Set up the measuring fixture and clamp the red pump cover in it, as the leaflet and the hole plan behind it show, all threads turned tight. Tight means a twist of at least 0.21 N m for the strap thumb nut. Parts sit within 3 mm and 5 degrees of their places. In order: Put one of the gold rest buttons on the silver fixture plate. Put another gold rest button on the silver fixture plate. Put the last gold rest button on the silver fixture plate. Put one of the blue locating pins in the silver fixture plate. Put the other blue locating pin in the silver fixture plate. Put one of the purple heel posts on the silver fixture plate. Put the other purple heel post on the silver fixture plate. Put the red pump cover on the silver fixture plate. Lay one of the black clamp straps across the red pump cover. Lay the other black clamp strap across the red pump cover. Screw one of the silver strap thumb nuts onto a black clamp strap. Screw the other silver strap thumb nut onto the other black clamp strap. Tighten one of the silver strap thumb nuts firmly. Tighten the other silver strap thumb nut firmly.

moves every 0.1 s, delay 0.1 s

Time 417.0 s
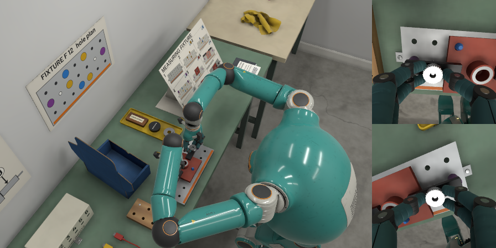C552 R501796452500600500578500563023t500479646i512519647m488520647e538752516 L485797417500600500554500584023t500521646i512481647m488481647e483746342

R500500501500547500500t500506498i500497499m500497499 L501500500500548500500t500490496i500507497m500507497
R500500501500552500500t500511496i500494498m500493498 L500500500500553500500t500486494i500510496m500510496e500501499
R500500501500554500500t500514495i500491497m500491497 L500500500499553500500t500487495
R500500501500553500500m500491497 L500500499499553500500i500510497m500510497
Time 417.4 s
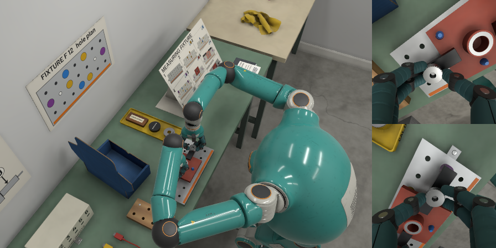C552 R501796452500600500600500503021t500480645i512519647m488519646e539750516 L485797417500600500594500534021t500519645i512482646m488481646e482747342

R501500501500553500500t500513495i500490497m500490497e502493502 L500500499500554499500
R501500500501553500500 L500500499500554499500
R501500500501553500500 L500500500500554500500
R501500500500553500500 L499500500499554500500
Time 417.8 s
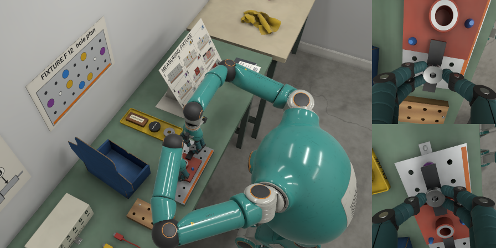C552 R502796453500600501565500424020t500481645i512518646m488519646e539747516 L486798417500600500585500447021t500519645i512482646m488482646e482749342

R501500500500554500500e502493501 L499500500499553500500e499500500
R501500500500554500500 L499500500500553500500
R501500500500553500500 L499500500500554500500
R501500500500553500500 L499500500500554500500
